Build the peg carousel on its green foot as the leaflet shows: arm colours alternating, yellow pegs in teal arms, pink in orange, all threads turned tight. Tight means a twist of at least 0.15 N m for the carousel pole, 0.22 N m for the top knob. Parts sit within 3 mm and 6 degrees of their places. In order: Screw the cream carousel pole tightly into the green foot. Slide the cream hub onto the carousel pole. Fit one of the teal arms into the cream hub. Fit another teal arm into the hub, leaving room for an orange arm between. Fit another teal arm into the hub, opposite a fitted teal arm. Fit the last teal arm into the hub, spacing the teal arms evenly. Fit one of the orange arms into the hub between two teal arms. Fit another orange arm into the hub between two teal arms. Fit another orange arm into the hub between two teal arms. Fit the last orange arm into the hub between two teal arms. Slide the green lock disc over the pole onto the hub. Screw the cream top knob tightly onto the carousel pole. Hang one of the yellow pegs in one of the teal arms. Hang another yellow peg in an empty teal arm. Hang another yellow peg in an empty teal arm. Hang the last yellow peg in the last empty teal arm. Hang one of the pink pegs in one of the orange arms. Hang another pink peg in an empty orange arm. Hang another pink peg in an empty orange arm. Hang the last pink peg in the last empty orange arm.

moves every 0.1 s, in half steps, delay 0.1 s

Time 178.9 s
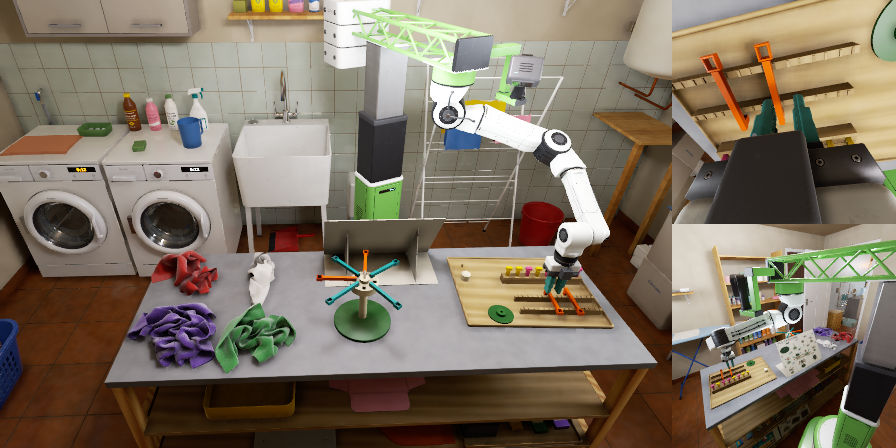C534 R687752521500600500400500500024e685652593

R509516501
hold
hold
R498498501500498500500
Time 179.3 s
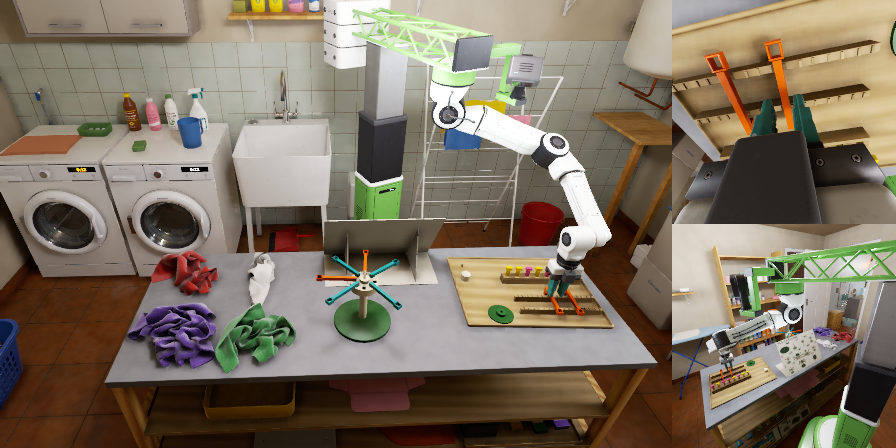C534 R689755522500600500400500500024e685655593

hold
R500498500
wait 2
R500518500
R500534500
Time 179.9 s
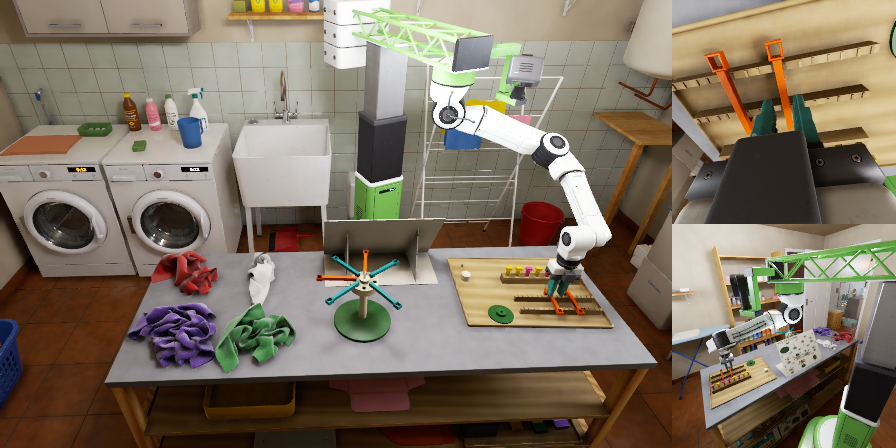C534 R689755522500600500400500500024e685655593

R497532499500502500500
R497520499500502500476
R498512501
R500506500
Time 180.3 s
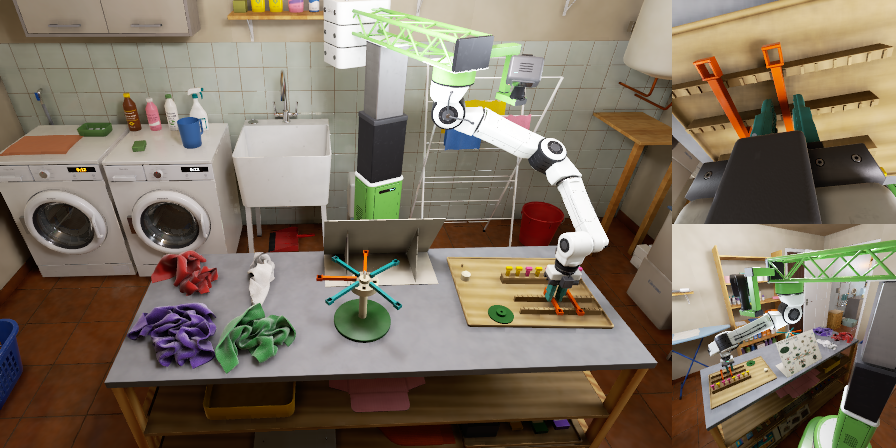C534 R689761521500600500400500500024e683659591

hold
R500500500
hold
hold
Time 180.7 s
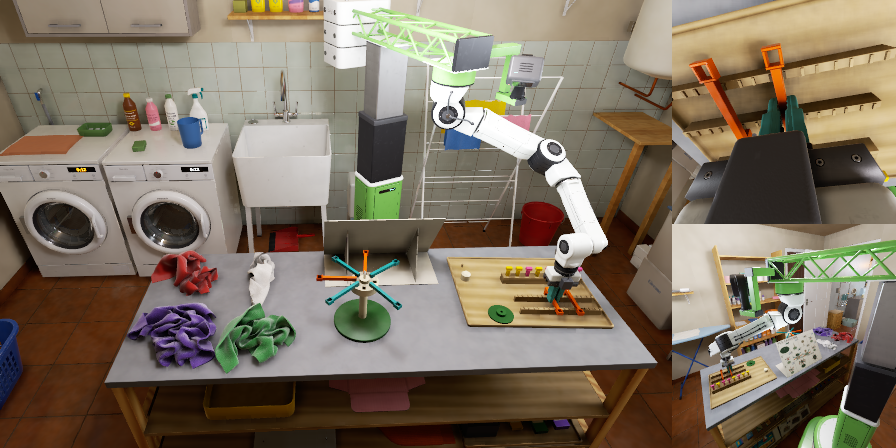C534 R689762521500600500400500500009e682660591

hold
hold
R500478500e508480504
R500458500e513466508
R500446500e514464512
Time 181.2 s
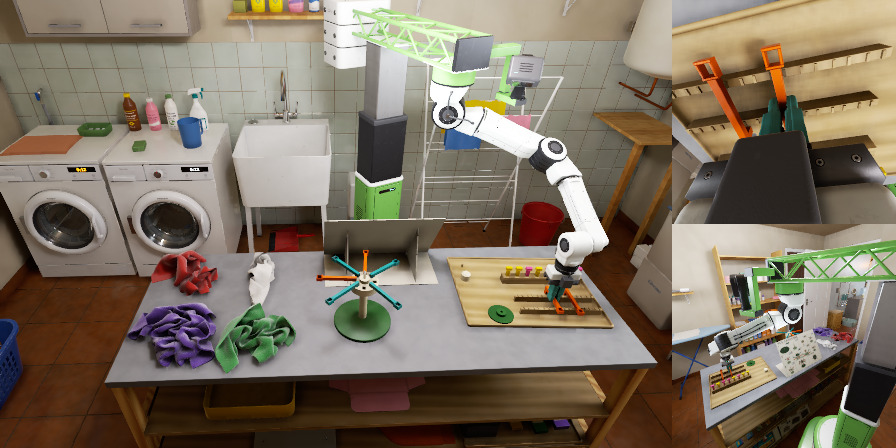C534 R689760521500600500400500500009e683658591

R494448500e513464508
R475452495
R450458489500500500500
R418462480
